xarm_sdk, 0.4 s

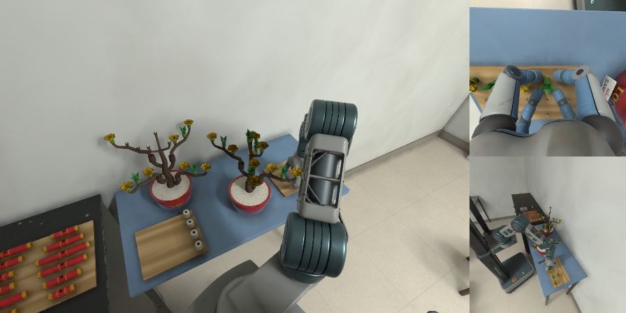R 256 -529 39, 0 0 -100, 89 46 0, 36, tips 0 -27 158, 27 0 158, 0 28 158, -27 0 158. Base. Head -45 44. Camera -2 105 791, 51 -51 -69, -71 -71 0
arm.set_servo_cartesian([255.9, -528.7, 39.3, 180.0, -0.1, 117.5])
arm.set_gripper_position(189)
arm.move_thumb(0.0, -27.2, 157.5)
arm.move_index(27.4, 0.0, 157.8)
arm.move_middle(0.0, 27.5, 157.6)
arm.move_ring(-27.4, 0.0, 157.6)
base.move(0.0, 0.0, 0.0)
head.move(-45.1, 44.0)

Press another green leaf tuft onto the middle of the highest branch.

arm.set_servo_cartesian([256.6, -528.1, 31.1, 180.0, 0.0, 117.5])
arm.set_gripper_position(191)
arm.move_thumb(0.0, -27.1, 157.6)
arm.move_index(28.0, 0.0, 157.8)
arm.move_middle(0.0, 27.4, 157.6)
arm.move_ring(-27.3, 0.0, 157.6)
